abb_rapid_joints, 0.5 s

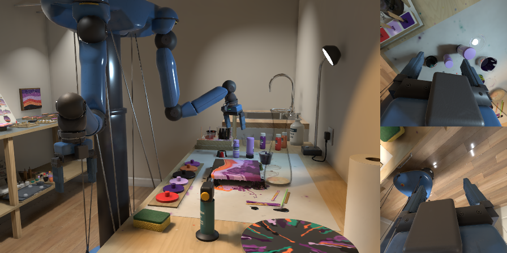R joints 45 9 104 0 -113 -45, 363 -499 132, 0 0 -100, 1 -100 0, 94. L joints 43 0 120 -9 -107 33, 330 499 168, 5 26 -96, 98 -18 0, 94. Torso joints 757. Base. Camera 1138 -967 426, -60 78 -15, 79 61 -1
T_ROB_R: MoveAbsJ [45.1,8.9,103.7,0.2,-112.5,-45.3], vmax, fine, tool0;
T_ROB_R: g_MoveTo 94.0;
T_ROB_L: MoveAbsJ [43.4,-0.2,120.2,-9.2,-107.2,32.7], vmax, fine, tool0;
T_ROB_L: g_MoveTo 93.7;
Set_torso [756.8];
Set_base [0.0,0.0,0.0];

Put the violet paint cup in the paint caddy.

T_ROB_L: MoveAbsJ [27.5,8.9,104.3,-11.3,-102.4,44.5], vmax, fine, tool0;
Set_base [0.1,0.2,0.0];
